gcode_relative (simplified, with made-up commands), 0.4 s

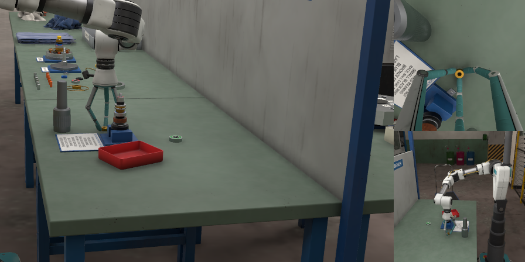R 441 126 11, 0 0 -100, 98 18 0, 20, tips 0 -16 199, 14 9 199, -14 9 199. Base. Camera -57 -1966 610, 36 89 -27, 93 -36 5

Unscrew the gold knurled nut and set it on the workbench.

G91 G1 X0.2 Y1.1 Z10.4 A0.4 B0.3 C-4.8 S31.6
M100 (thumb) 0.0 -7.0 0.2
M100 (index) 6.0 4.2 0.3
M100 (middle) -6.0 3.9 0.4
